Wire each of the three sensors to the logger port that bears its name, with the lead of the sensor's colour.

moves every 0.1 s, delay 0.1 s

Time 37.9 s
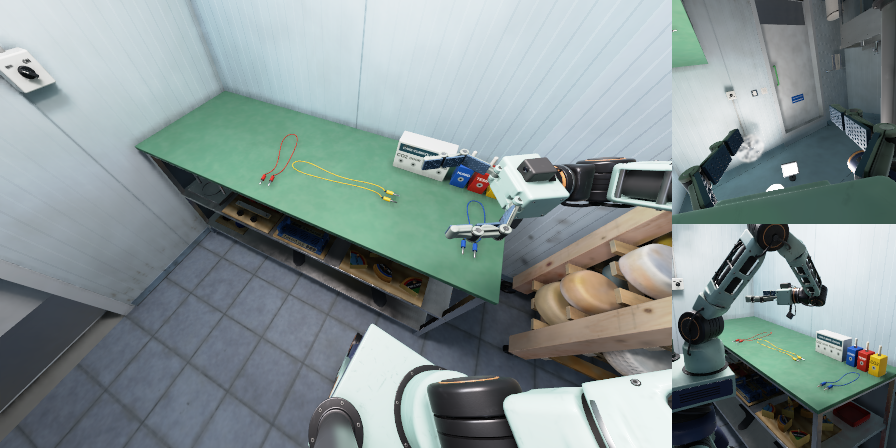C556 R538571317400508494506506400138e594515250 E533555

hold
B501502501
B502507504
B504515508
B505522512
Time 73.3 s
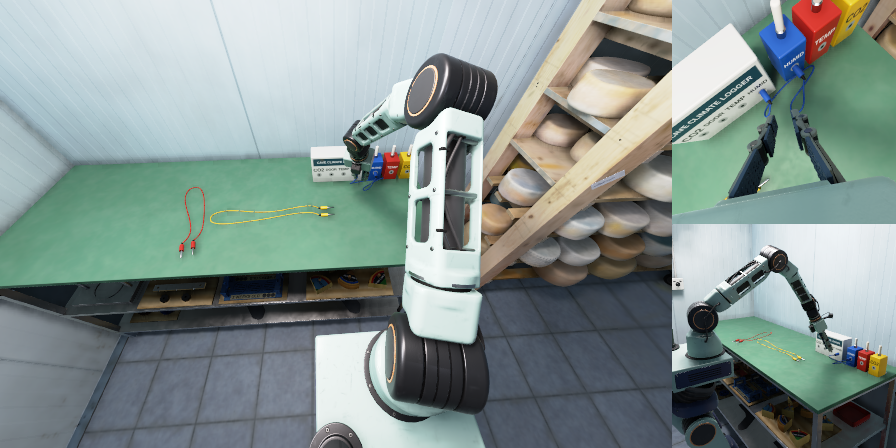C552 R521648432517588545594500465027e535533335 E496552

R468498479500518499500
R468500480500518499500
R469502480500518499500
R469505480501518499500
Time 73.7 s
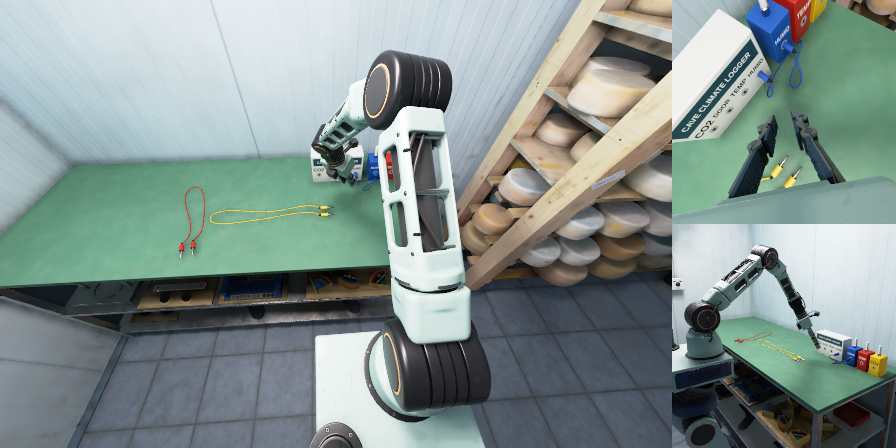C552 R507647423529587540581500442027e519531334 E496552

R469508480501517499500
R469509480500517499500
R470508480500518499500
R469508480500518499500
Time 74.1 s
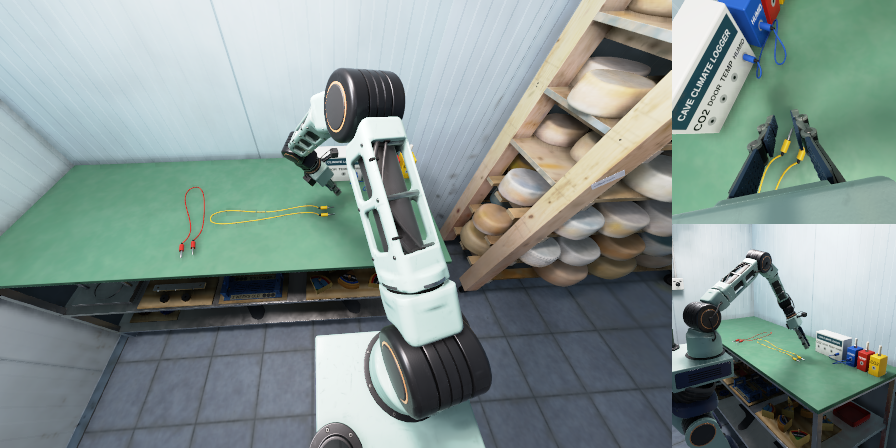C552 R493650415540586532563500422027e505535334 E496552

R468509480500517499500
R470509481501517498500e476522503
R472509481501517498500
R478511484500517499500
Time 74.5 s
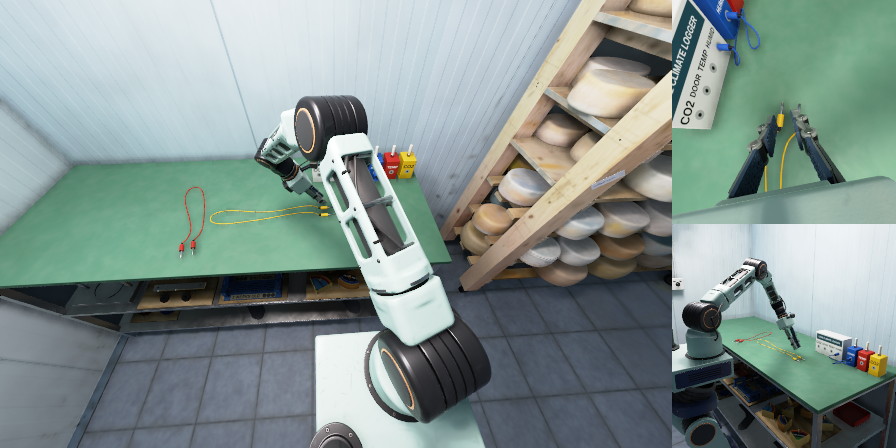C552 R479654406548585521540500408027e493544335 E496552

R486513488500517499500
R496515494500516499500
R502514497500513499500
R505510499500510499500
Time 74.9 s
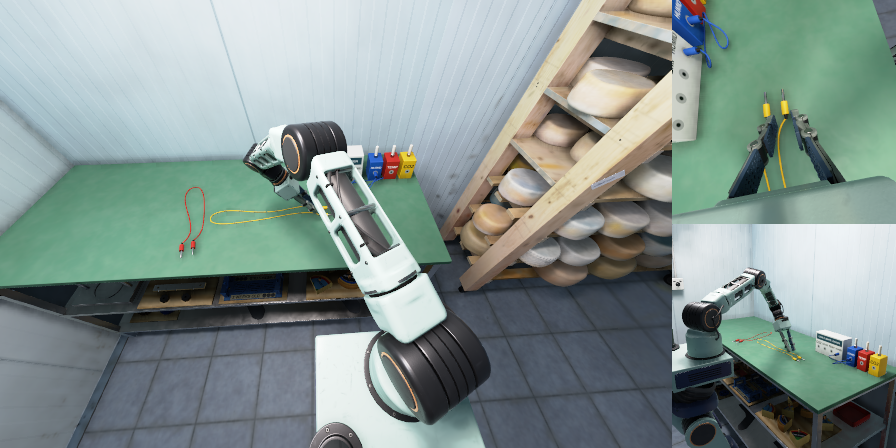C552 R475659401553584509516500401027e486555336 E496552

R504506500500506500500
R502503501
hold
hold
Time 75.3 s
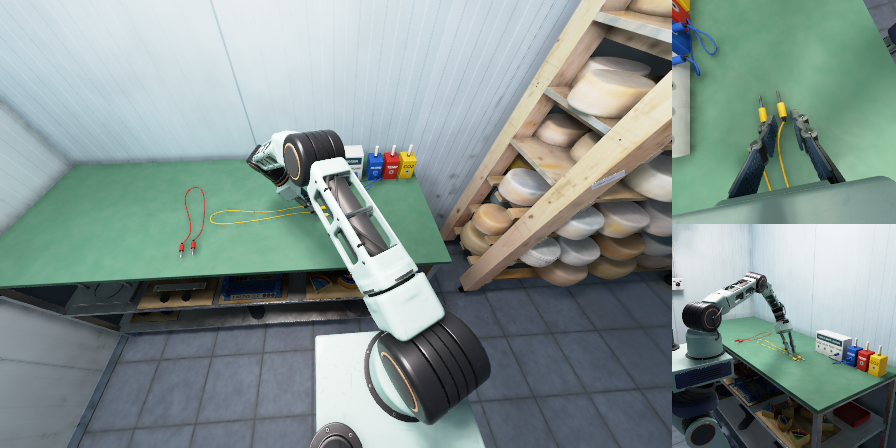C552 R476662401554584505509500400027e485560338 E496552

R501502501
R503505502
R505509503
R506511503
R506510502
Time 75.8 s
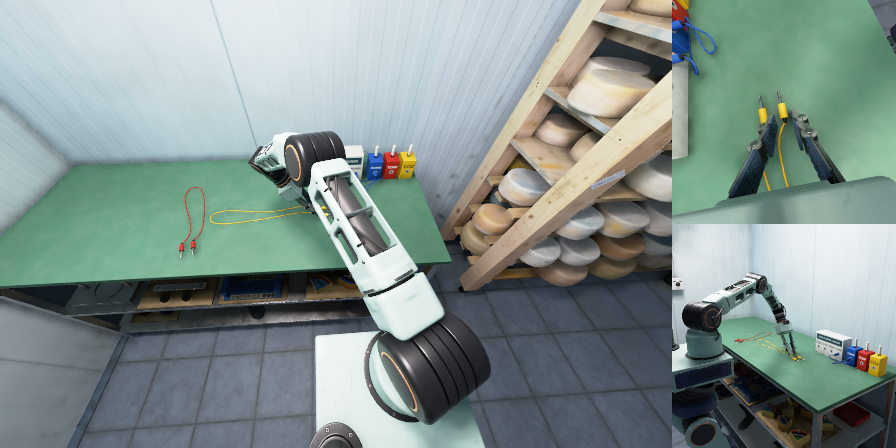C552 R477664402554584505509500400027e486561339 E496552

R506509501
R506509501
R506509501
R504506500
